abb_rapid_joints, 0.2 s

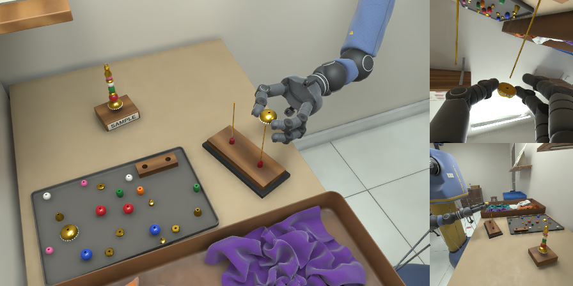R joints 36 81 -92 128 49 9 -50, 611 -298 188, 79 59 15, -56 80 -22, 37, tips 0 -16 177, 15 51 178, -15 36 182. Torso joints 705. Base. Camera 807 324 820, -9 -66 -75, -99 13 1
MoveAbsJ [36.4,80.8,-92.3,128.4,48.9,9.2,-49.7], vmax, fine, tool0;
g_MoveTo 36.6;
Set_thumb [0.0,-15.8,176.9];
Set_index [15.2,50.6,178.2];
Set_middle [-15.2,36.2,182.3];
Set_torso [705.4];
Set_base [0.0,0.0,0.0];

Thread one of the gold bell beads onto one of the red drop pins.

MoveAbsJ [36.0,79.8,-92.3,127.4,49.2,9.3,-49.8], vmax, fine, tool0;
g_MoveTo 21.7;
Set_thumb [0.0,-10.3,175.4];
Set_index [15.2,50.7,177.5];
Set_middle [-15.2,26.6,180.9];
